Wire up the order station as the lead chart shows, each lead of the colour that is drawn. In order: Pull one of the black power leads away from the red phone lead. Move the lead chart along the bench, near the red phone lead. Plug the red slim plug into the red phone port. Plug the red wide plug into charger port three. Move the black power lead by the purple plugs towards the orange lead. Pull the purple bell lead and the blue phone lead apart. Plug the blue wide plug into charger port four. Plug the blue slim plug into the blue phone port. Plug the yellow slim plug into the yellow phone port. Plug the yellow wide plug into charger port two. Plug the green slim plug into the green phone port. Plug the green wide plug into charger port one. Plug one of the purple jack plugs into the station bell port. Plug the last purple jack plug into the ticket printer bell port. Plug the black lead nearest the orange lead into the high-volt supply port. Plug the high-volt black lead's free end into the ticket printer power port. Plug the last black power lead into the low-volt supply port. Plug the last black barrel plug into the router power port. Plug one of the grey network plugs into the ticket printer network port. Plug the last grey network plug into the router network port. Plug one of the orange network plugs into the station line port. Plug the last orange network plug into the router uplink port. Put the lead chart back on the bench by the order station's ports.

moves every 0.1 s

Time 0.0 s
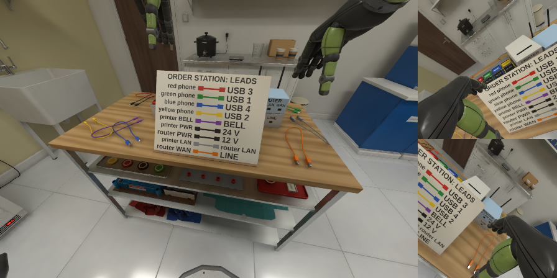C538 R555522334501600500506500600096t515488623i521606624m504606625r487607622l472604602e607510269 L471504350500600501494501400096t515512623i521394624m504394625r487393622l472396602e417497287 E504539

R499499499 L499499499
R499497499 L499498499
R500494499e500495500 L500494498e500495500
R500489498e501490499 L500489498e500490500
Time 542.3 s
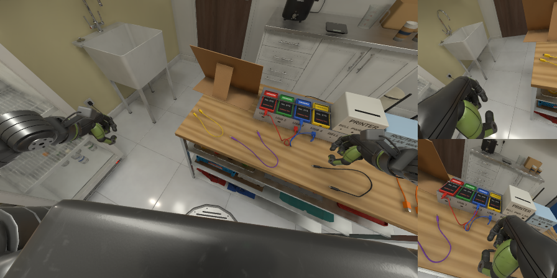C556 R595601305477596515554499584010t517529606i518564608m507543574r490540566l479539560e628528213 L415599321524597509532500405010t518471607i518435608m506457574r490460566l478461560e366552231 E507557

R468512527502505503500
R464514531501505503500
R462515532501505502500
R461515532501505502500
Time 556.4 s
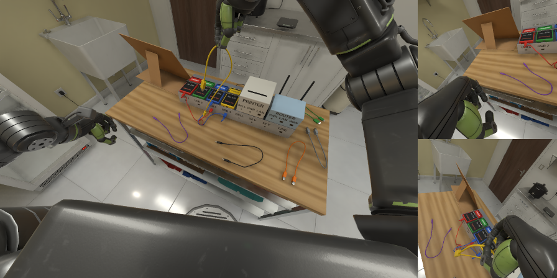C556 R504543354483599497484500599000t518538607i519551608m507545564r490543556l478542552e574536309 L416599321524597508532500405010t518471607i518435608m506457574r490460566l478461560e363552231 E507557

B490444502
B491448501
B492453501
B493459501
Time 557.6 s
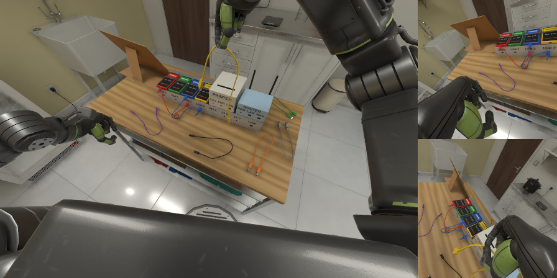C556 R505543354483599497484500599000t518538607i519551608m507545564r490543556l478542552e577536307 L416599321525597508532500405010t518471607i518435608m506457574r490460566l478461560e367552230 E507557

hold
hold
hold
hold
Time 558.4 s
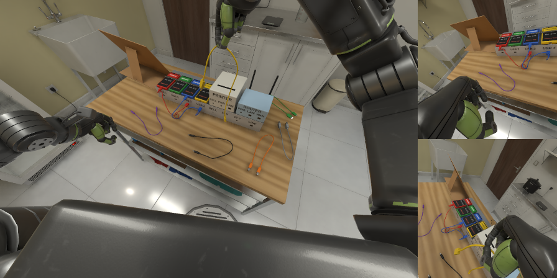C556 R505543354483599497484500599000t518538607i519551608m507545564r490543556l478542552e577536307 L416599321524597508532500405010t518471607i518435608m506457574r490460566l478461560e367552230 E507557

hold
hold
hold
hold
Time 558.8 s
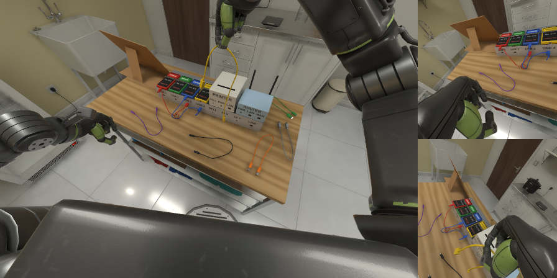C556 R505543354483599497484500599000t518538607i519551608m507545564r490543556l478542552e577536307 L416599321524597508532500405010t518471607i518435608m506457574r490460566l478461560e367552230 E507557

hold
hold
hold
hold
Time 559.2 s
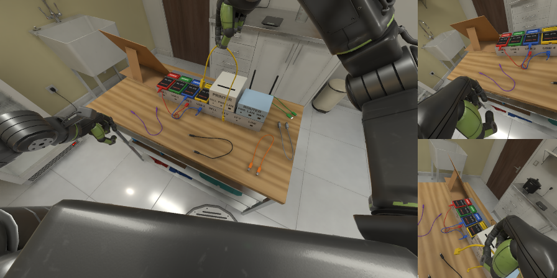C556 R505543354483599497484500599000t518538607i519551608m507545564r490543556l478542552e577536307 L416599321524597508532500405010t518471607i518435608m506457574r490460566l478461560e367552230 E507557

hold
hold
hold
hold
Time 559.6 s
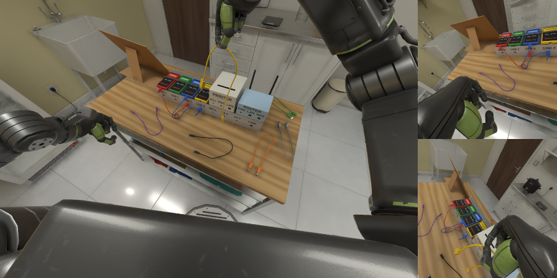C556 R505543354483599497484500599000t518538607i519551608m507545564r490543556l478542552e577536307 L416599321524597508532500405010t518471607i518435608m506457574r490460566l478461560e367552230 E507557

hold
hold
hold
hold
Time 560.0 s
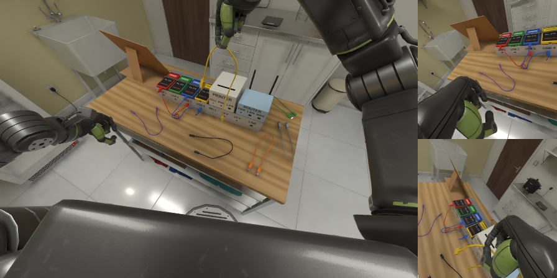C556 R505543354483599497484500599000t518538607i519551608m507545564r490543556l478542552e577536307 L416599321524597508532500405010t518471607i518435608m506457574r490460566l478461560e367552230 E507557

R501499498499496499500 L503500501501504504500t499503500i499497500
R500498497498491498500 L504502504501508508500
R499498496496487496500 L506505507501512512500
R498499495495484495500e495491500 L507507509502515516500
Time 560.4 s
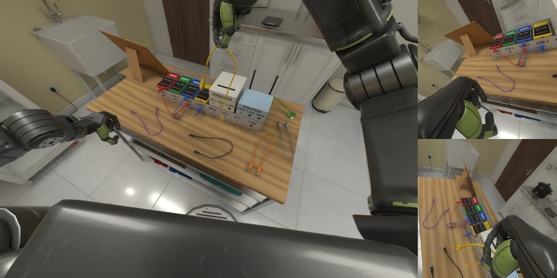C556 R504543353489599490470506595000t518538607i519551608m507545564r490543556l478542552e576536308 L417601324512599507518505402014t517474607i517432608m506457574r490460566l478461560e366551235 E507557

R497499494496481496500e497488499 L508508510503517518500
R497498494496479497500e495492500 L510508511503518518500
R497498493496478497500 L512509511503519519500
R497498493496478498500 L514509511504519518500
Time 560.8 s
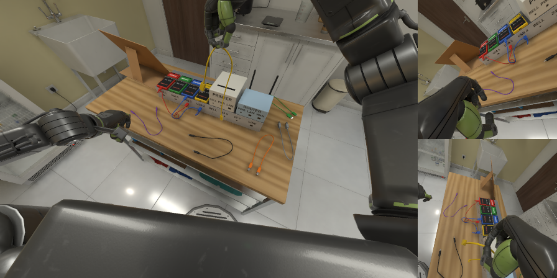C556 R503543350499598482442514580000t518538607i519551608m507545564r490543556l478542552e574532308 L420606329486598512488510401014t517474607i517432608m506457574r490460566l478461560e366549248 E507557

R497499493497477499500 L517509510504520517500
R497499493498477501500e496495500 L520509510504520517500
R498498492498477502500 L523509510505520517500
R499497493499477503500 L526509509506521516500
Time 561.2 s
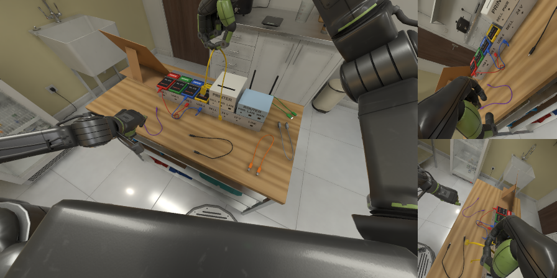C556 R502542347505598479418516555000t518538607i519551608m507545564r490543556l478542552e571532308 L428610335467591525456509411014t517474607i517432608m506457574r490460566l478461560e368549262 E507557

R499498493500477504500m500500499l501500500 L529509507507522515500
R498499492500478505500 L531509506507522514500
R498499492500479506500e496501501 L535509504507522513500
R499498493501480507500e499498500 L539508503509522513500e518506537
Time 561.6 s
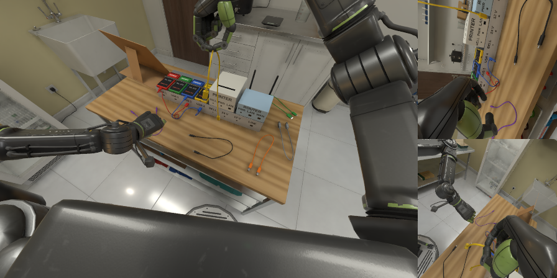C556 R500542345504598480404509525000t518538607i519551608m507545563r490543556l478542552e569534309 L442614338461579547428505431014t517474607i517432608m506457574r490460566l478461560e373552276 E507557

R500498494502482507500e498501501 L542508501510522512500e522507538
R500499494502484506500 L545506499511522511500
R500499495501488505500 L548505495511521509500
R500499496500492504500m500500501 L549504492512520508500
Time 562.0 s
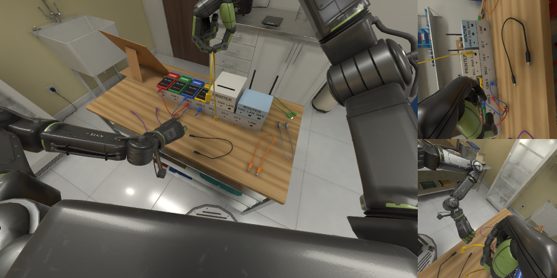C556 R500542343500598482400501504000t518538607i519551608m507545563r490543556l478542552e568535309 L462617339468563570409501458014t517474607i517432608m506457574r490460566l478461560e383556292 E507557

L549501489513519507500e532516531
L549498486513518505500e534514529
L548495484513516504500e534516525
L545494484513514503500e534517521
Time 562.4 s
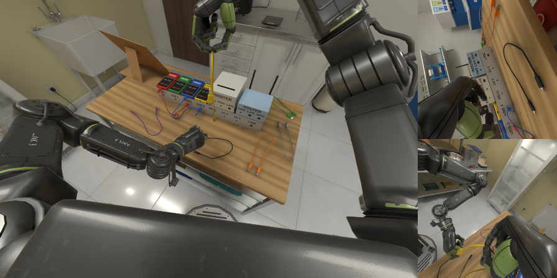C556 R499542343499598482400500502000t518538607i519551608m507545564r490543556l478542552e567535309 L484615334484546588402499482014t517474607i517432608m506457574r490460566l478461560e397564305 E507557

R501499498501500500500 L538494492512512502500e529510517
L529496502509509501500
L517497510505506501500
L505498513
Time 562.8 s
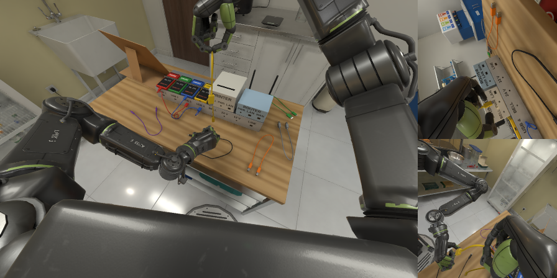C556 R499542343499599483400500502000t518538607i519551608m507545564r490543556l478542552e567535309 L494613336493535593400498494014t517474607i517432608m506457574r490460566l478461560e406566311 E507557

L500498509
hold
hold
L500499499
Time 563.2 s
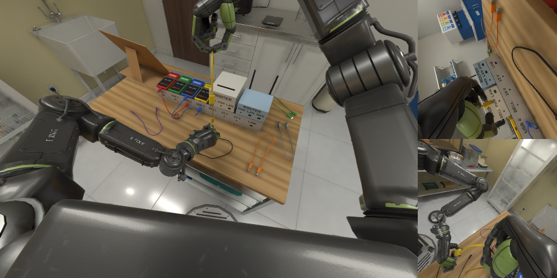C556 R499542343499599483400500502000t518538607i519551608m507545564r490543556l478542552e567535309 L494613338494535593400498494014t517474607i517432608m506457574r490460566l478461560e406565311 E507557

hold
hold
L501499498
hold
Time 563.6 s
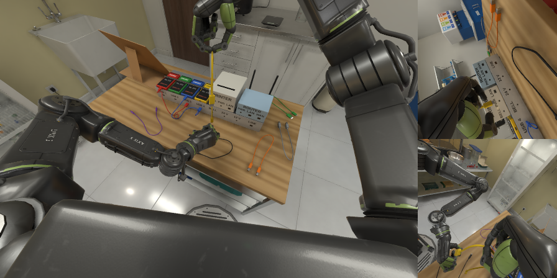C556 R499542343499599483400500502000t518538607i519551608m507545564r490543556l478542552e567535309 L494613337494535593400498494014t517474607i517432608m506457574r490460566l478461560e405565310 E507557

hold
hold
hold
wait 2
L506498507501502499500
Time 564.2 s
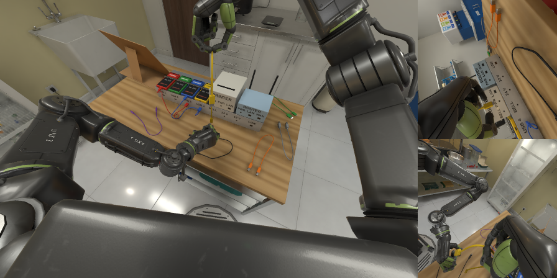C556 R499542343499599483400500502000t518538607i519551608m507545564r490543556l478542552e567535309 L495613338494535593400498494014t517474607i517432608m506457574r490460566l478461560e406565310 E507557

L511497516501504498500
L514496521501506498500
L513496521501506498500e503489504
L509497518
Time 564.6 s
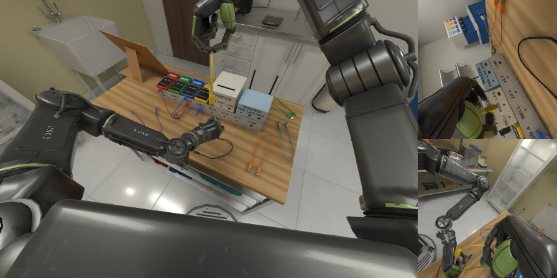C556 R499542343499599483400500502000t518538607i519551608m507545564r490543556l478542552e567535309 L500612347502534594400501502014t517474607i517432608m506457574r490460566l478461560e406562312 E507557

L505497514500502500500
L502497511
L500497509
L500498505
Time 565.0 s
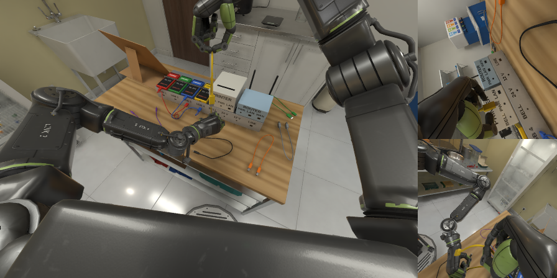C556 R499542343499599483400500502000t518538607i519551608m507545564r490543556l478542552e567535309 L501612352503534594400501503014t517474607i517432608m506457574r490460566l478461560e407560312 E507557

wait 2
L501499499
hold
L500499498
L499498498t501495500i501506500
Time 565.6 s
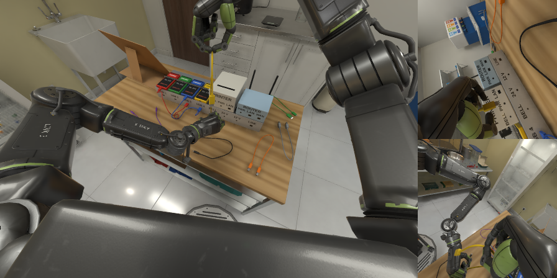C556 R499542343499599483400500502000t518538607i519551608m507545564r490543556l478542552e567535309 L500612352503534594400501503014t517474607i517432608m506457574r490460566l478461560e406560312 E507557

hold
L500499499i501506500
Lt500498500i501506500
Li501506500
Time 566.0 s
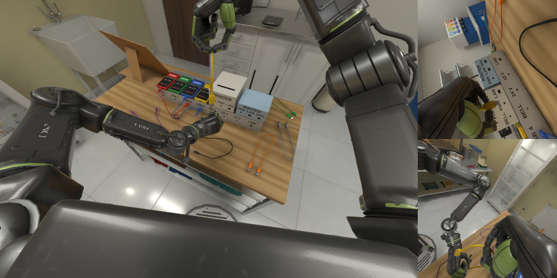C556 R499542343499599483400500502000t518538607i519551608m507545564r490543556l478542552e567535309 L500612352503534594400501503005t518468607i519440609m506457574r490460566l478461560e406560312 E507557

Lt500498500i501506500
Lt500497500i500506500
Lt500499499i500502498m500500499r500500499l501500499
Lt500496497i500504496m500500497r500500497l501500497
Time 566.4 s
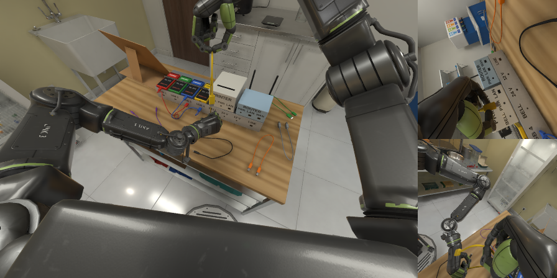C556 R499542343499599483400500502000t518538607i519551608m507545564r490543556l478542552e567535309 L500612352503534594400501503003t517468607i519444609m506457574r490460566l479461559e406560312 E507557

Lt501494496i501506495
Lm500500497r500500497l501500497
Lt501494497i502508496m500500497r500500497l501500497
Lm500500497r500500497
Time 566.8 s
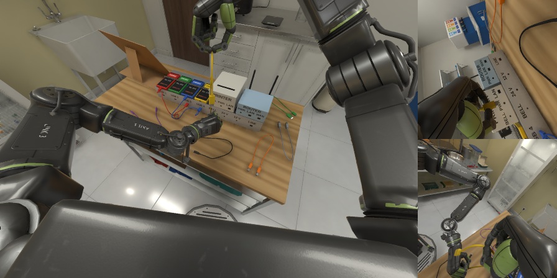C556 R499542343499599483400500502000t518538607i519551608m507545564r490543556l478542552e567535309 L500612352503534594400501503001t518466606i519443608m506456570r490460562l479461555e406560312 E507557

Lt500494497m500500497r500500497l500500498
Lm500500497r500500497l500500498
R501499498500499499500t500506497i501494496 Lt500492496i501510495m500500497l500499498
R506502496500495497500t501509495i502491494r500500501e501495498 Lt501486492i502516490m500500497r500499498
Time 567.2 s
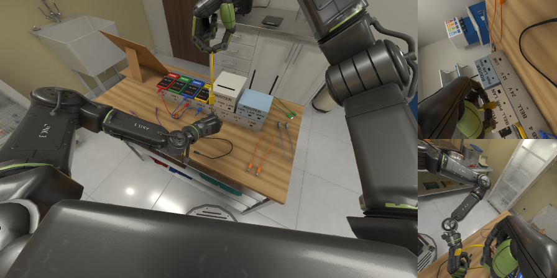C556 R500542343501599483400501500000t518538607i519551608m507545564r490543556l478542552e567535309 L500612352503534594400501503001t518466606i520443608m506456566r491460559l479460553e406560312 E507557

R511506494501490495500t501510494i502490493e502491498 Lt502480488i503520486m500499498l500499499
R517510493502485493500m500500499r500500499e503489497 Lm500499498l500499499
R520513491503480491500l500500499e502487497 Lt503479487i504520486r499499499
R523515490504478489500t501511494e504487496 L500497499498500499500m500499499l500499499
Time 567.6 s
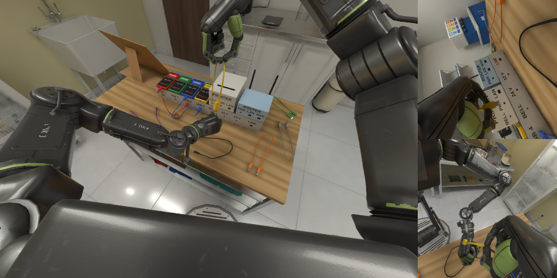C556 R508548340516598488404513476000t518538606i520551608m507545563r490543556l478542551e569531308 L500611352503534594400501503001t517466606i519445608m506455564r490459557l479459552e406560312 E507557

R524517490505477488500t501512493i502489492e504486496 L500497499496500499500r500499499
R524519490506476488500t501514492i502487491e506486495 L500497499495501499500
R523520490508476488500t502516490i503485489e509487494 L500497499495501499500r500499499
R522520491509477489500t502518488i504484487e511489494 L500496500493500499500
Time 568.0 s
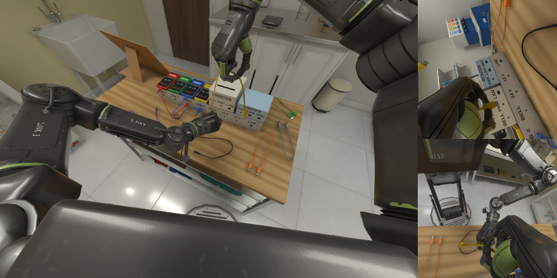C556 R519556337535593508422533447000t518538607i519551608m507545563r490543556l478542551e573525305 L500611352505541591400503503001t517466606i519444608m506455563r490458557l478459551e405558311 E507557

R522521492510478490500t502520486i504482485 L500495500491500499500
R521522493512478490500t503522485i505481484 L500495500490501499500
R520523493512478490500 L499495500490501499500
R520523493512478491500 L499495501490501499500
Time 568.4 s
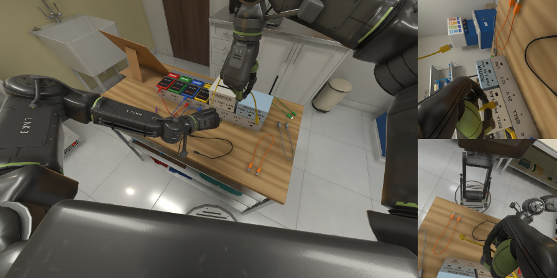C556 R528566336541584536450554432000t518539607i519551608m507545563r490543556l478542551e580525303 L499610352506554584400506504001t517466606i519444608m506455563r490458556l478459551e403552311 E507557

R519524494513478491500t503520486i505481485 L499495500489501498500
R517524496514478492500t502517489i504484488e519505493 L499495500489501498500
R515525497514478494500t502519487i504482486e520506492 L499495501489501499500
R513527499514478495500t503521485i505481484 L498495501488501499500
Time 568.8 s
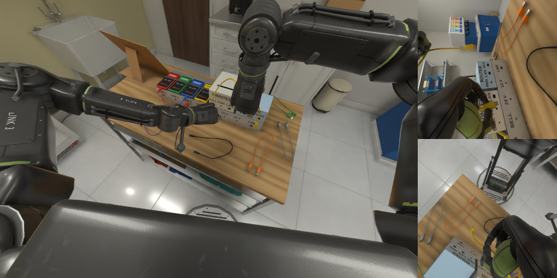C556 R535577336532569565480572434000t518539607i519551608m507545563r490543556l478542551e589528300 L499609353509567573400509504001t517466606i519444608m506455563r490458556l478459551e402545311 E507557

R511529501514478497500i505481485 L499495501488501498500
R508530503514477499500t502516489i504485488m500501499r499501499 L499495501489501498500
R505530505515477500500t501515490i503486489e525527489 L499495501489501499500
R503531506515478501500t502518488i504484487e523528488 L498494501488501499500
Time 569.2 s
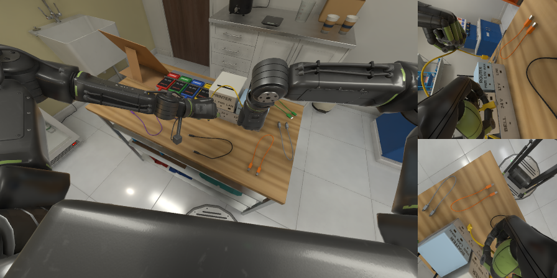C556 R536590339507552585502585448000t518539607i519551608m507545562r489543555l478542551e599536296 L498607353512579560401512504001t517466606i519444608m506455563r490458556l478459551e403537310 E507557

R502531507515478502500t502520487i504482486 L498493501488501498500
R498529509515478503500t503521485i505481484m500500501 L498493502489501498500
R493528510515479504500t503522484i505480483 L498494501489501498500
R488525512514480505500r500500501 L497492502488501499500
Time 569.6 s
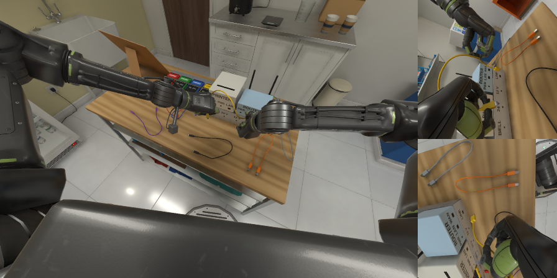C556 R533603344475532592511595470000t518539607i519550608m507545563r489544555l478542551e607548290 L497605353516588545401516503001t517466606i519444608m506455563r490458556l478459551e406526310 E507557

R485521514513482505500 L497491502488501499500
R482519515512484506500 L497490503489501498500
R480518515510484507500 L496490503490501498500e512485498
R479516516510485507500 L495489503490501498500e502496499
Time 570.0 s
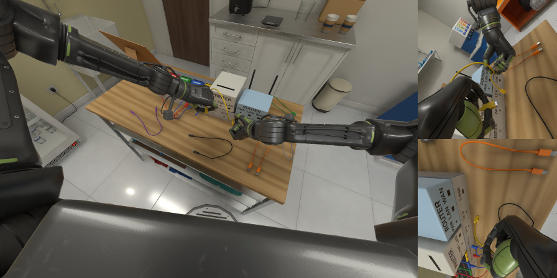C556 R523610350451513586507599489000t518539607i519550608m507545563r490543556l478542551e609557287 L496601354519593530402519502001t517466606i519444608m506455563r490458556l478459551e414514309 E507557

R479515515510486507500 L493490502491500499500e499499499
R483513512508489506500 L494490502491500500500e501498499
R488509509505492504500 L495490502492501499500
R494504505503496502500 L496490501494501499500
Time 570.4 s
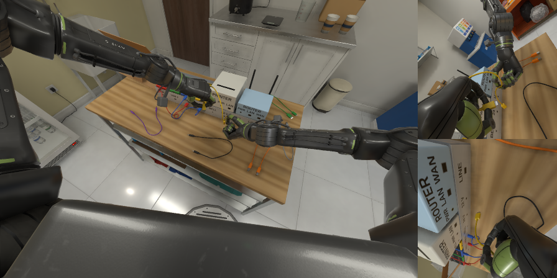C556 R516615354438501578501600500000t518539607i519550608m507545563r490543556l478542551e608565287 L493597355520596518402521501001t517466606i519444608m506455563r490458556l478459551e414513308 E507557

Rt503521485i505481484r500500499 L497492501495500500500
Rt502517489i504485488m500500499 L498494500496500500500
Rt501512492i503489492l500500499 L498495500497500499500
Rt501512493 L498497500498500499500
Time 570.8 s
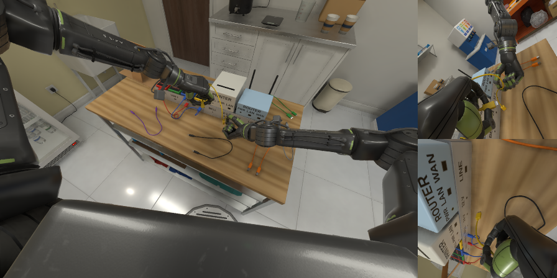C556 R516615354438500578500600500000t518538607i519551608m507545562r490543555l478542550e607565287 L492595356521597513402521500001t517466606i519444608m506455563r490458556l478459551e415511308 E507557

L499498500499500500500
Rl500500501 L500499499
Rm500500501
Rl501500501
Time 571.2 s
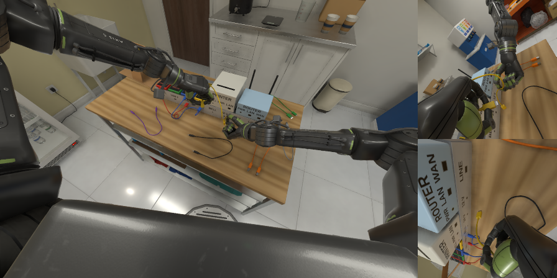C556 R516615354438500578500600500000t518538608i519551608m507545562r490543555l477542551e607565287 L492595356521597512402521500001t517466606i519444608m506455563r490458556l478459551e415511308 E507557

hold
R499499499
R498499499
hold
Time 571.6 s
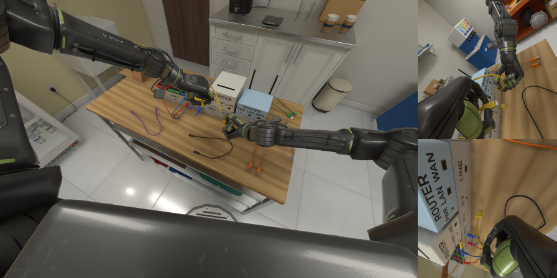C556 R516615354438500578500600500000t518538608i519551608m507545563r490543555l478542551e607566287 L492595356521597512402521500001t517466606i519444608m506455563r490458556l478459551e415511308 E507557

hold
hold
L499490499
L498482500
